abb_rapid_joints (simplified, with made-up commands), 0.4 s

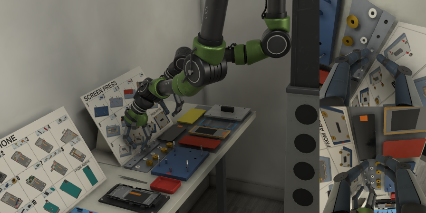R joints -18 -8 96 -14 -49 -157, 459 -122 930, 0 0 -100, -100 -2 0, 16, tips 0 -17 145, 12 16 147, -12 16 147. L joints -27 9 62 -39 -49 -112, 512 60 852, 0 0 -100, 94 35 0, 16, tips 0 17 145, 12 -16 147, -12 -16 147. Torso joints 843. Base. Camera -354 1346 1599, 47 -80 -36, -87 -48 -8
T_ROB_R: MoveAbsJ [-17.8,-8.5,95.6,-14.4,-49.1,-157.5], v10, fine, tool0;
T_ROB_R: g_MoveTo 15.6;
T_ROB_R: Set_thumb [0.0,-17.0,145.3];
T_ROB_R: Set_index [11.5,15.7,146.7];
T_ROB_R: Set_middle [-11.5,15.7,146.7];
T_ROB_L: MoveAbsJ [-27.2,9.0,62.4,-39.3,-49.1,-111.9], v10, fine, tool0;
T_ROB_L: g_MoveTo 15.8;
T_ROB_L: Set_thumb [0.0,17.2,145.1];
T_ROB_L: Set_index [11.5,-16.0,147.0];
T_ROB_L: Set_middle [-11.5,-15.5,146.6];
Set_torso [843.0];
Set_base [0.0,0.0,0.0];

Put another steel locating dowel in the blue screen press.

T_ROB_R: MoveAbsJ [-17.8,-8.5,95.6,-14.5,-49.0,-157.4], v10, fine, tool0;
T_ROB_R: g_MoveTo 15.8;
T_ROB_R: Set_thumb [0.0,-17.3,146.1];
T_ROB_R: Set_index [11.5,15.6,147.0];
T_ROB_R: Set_middle [-11.5,15.6,147.0];
T_ROB_L: MoveAbsJ [-27.3,9.8,59.4,-40.6,-47.5,-109.9], v30, fine, tool0;
T_ROB_L: g_MoveTo 16.2;
T_ROB_L: Set_thumb [0.0,17.8,144.9];
T_ROB_L: Set_index [11.5,-15.9,147.0];
T_ROB_L: Set_middle [-11.5,-15.7,146.3];
Set_base [-0.1,0.0,0.0];
